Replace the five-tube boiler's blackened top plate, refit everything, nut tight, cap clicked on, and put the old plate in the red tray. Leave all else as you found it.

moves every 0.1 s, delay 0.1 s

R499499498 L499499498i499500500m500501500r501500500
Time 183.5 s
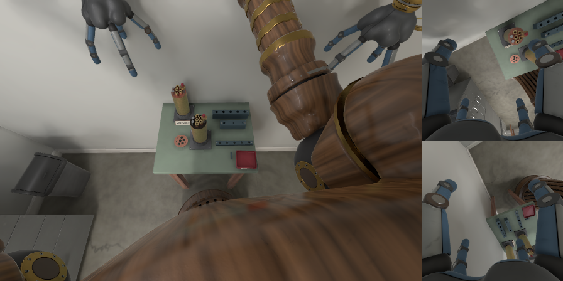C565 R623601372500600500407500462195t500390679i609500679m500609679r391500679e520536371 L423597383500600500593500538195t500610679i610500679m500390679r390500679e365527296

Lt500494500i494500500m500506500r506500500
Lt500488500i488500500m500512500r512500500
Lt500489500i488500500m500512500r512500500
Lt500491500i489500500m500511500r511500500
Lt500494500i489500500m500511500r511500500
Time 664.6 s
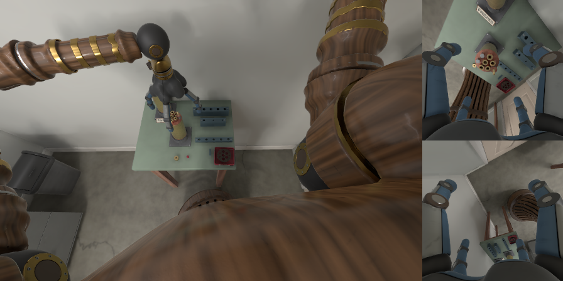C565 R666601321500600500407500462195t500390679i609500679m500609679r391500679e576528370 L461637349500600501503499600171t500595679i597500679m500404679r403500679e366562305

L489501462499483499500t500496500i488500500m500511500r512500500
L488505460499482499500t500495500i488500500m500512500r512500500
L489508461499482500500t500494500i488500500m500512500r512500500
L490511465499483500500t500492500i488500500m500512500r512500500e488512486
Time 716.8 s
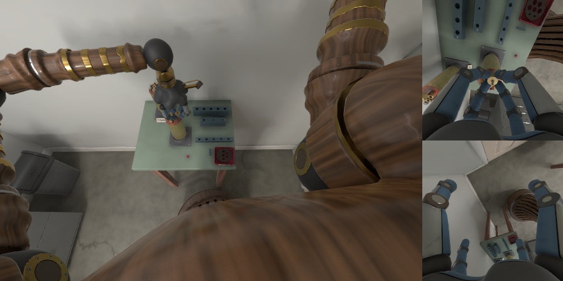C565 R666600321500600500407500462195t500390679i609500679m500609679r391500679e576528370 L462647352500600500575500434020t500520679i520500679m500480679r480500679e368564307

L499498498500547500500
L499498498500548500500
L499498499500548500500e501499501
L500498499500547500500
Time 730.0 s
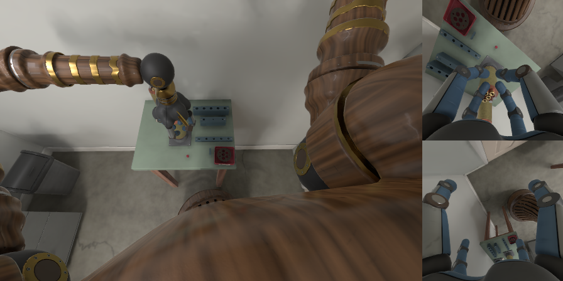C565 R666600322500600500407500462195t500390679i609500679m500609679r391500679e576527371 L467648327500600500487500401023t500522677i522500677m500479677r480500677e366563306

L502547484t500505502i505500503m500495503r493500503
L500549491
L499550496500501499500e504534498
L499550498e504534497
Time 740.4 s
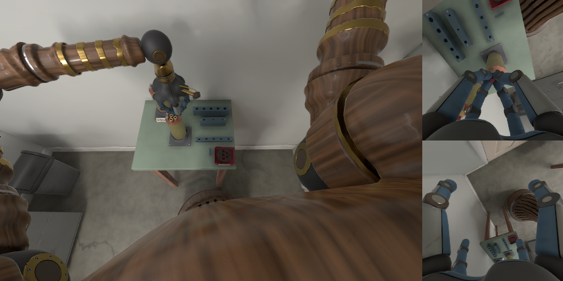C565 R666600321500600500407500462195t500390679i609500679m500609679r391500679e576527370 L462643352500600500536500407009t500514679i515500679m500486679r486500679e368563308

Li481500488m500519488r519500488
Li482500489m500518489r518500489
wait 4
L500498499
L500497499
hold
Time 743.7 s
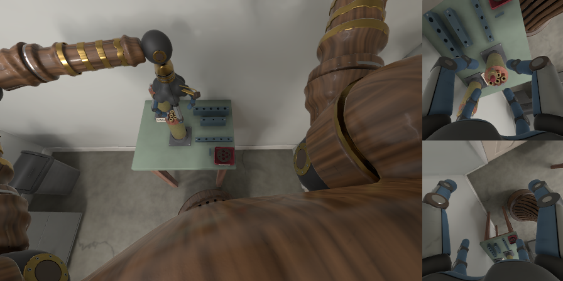C565 R666600321500600500407500462195t500390679i609500679m500609679r391500679e576527370 L462641352500600500536500407090t500554679i555500678m500445678r446500679e368563308

L500482498
L500475497
L499471494
L499468490
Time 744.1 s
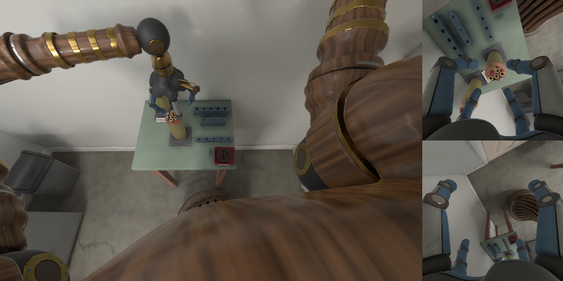C565 R666600321500600500407500462195t500390679i609500679m500609679r391500679e576527370 L462632351500600500536500407090t500554679i555500678m500445678r446500679e368557307

L499464485
L499461482
L500464483
L500470485
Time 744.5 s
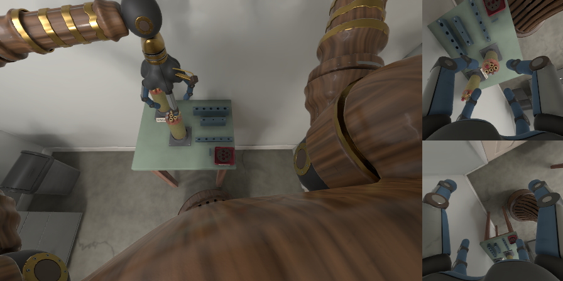C565 R666600321500600500407500462195t500390679i609500679m500609679r391500679e576527371 L462616345500600501536501407090t500554679i555500678m500445678r446500679e366548305

L500479489
L500487493
hold
L499498498
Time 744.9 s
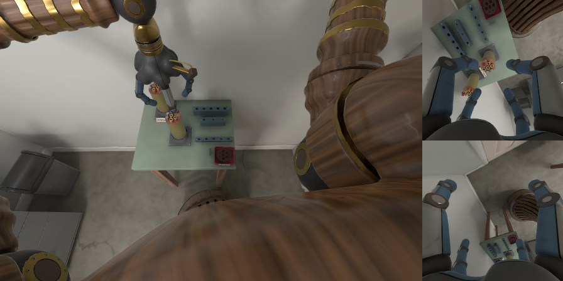C565 R666600322500600500407500462195t500390679i609500679m500609679r391500679e576527371 L463610342500600500536500407090t500554679i555500678m500445678r446500679e366544304

hold
hold
hold
hold
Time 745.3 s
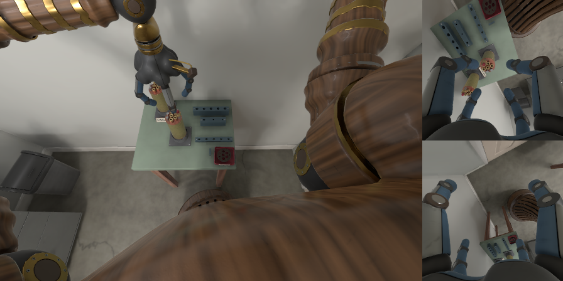C565 R666600321500600500407500462195t500390679i609500679m500609679r391500679e576527370 L463610342500600500536500407090t500554679i555500678m500445678r446500679e366544304

hold
hold
hold
hold
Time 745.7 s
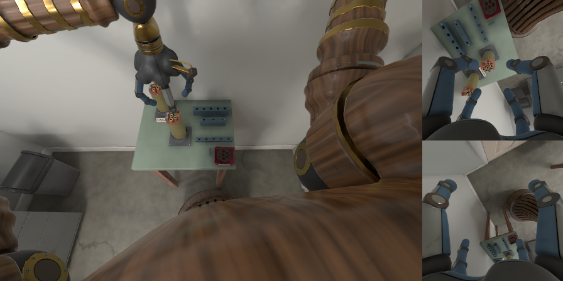C565 R666600321500600500407500462195t500390679i609500679m500609679r391500679e576527370 L463610342500600500536500407090t500554679i555500678m500445678r446500679e366544304

done
